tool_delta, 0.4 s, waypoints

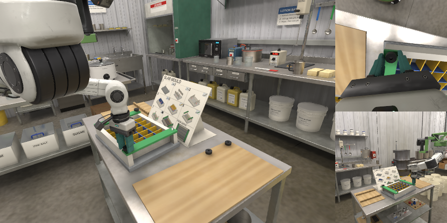R -195 420 648, 0 100 0, -82 0 57, 38. Base. Camera 526, -3 39 92, 100 7 0

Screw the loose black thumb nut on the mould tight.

R500500499501500400500 B500500500
